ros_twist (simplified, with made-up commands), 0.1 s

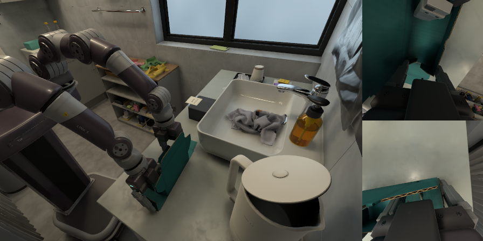R 624 -69 18, 41 -5 -91, -17 -99 -2, 90. L 617 97 49, 14 -6 -99, -98 11 -15, 70. Base. Camera 816 -294 559, -28 71 -64, 95 31 -7

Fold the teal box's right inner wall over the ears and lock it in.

right_twist: {linear: {x: 0.005, y: -0.001, z: 0.013}, angular: {x: -0.22, y: 0.11, z: 0.00}}
right_gripper: {position: 0.088}
left_twist: {linear: {x: 0.000, y: 0.000, z: 0.000}, angular: {x: 0.00, y: 0.00, z: 0.00}}
left_gripper: {position: 0.069}
cmd_vel: {linear: {x: 0.000, y: 0.000}, angular: {z: 0.00}}
